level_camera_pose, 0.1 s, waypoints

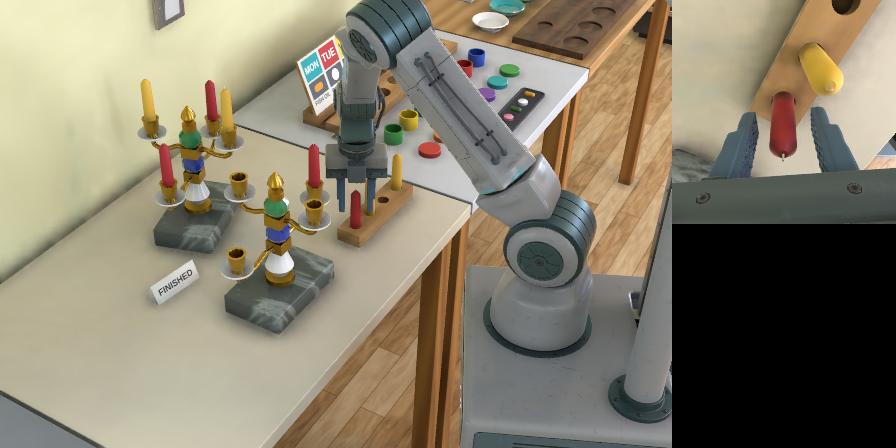R 32 1076 1494, 0 100 0, 100 0 1, 41. Base. Camera 1153, 0 60 80, 100 1 0
R508769623500600500600500501041 B500500500

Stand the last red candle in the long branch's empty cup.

R508769624501600500600499500014
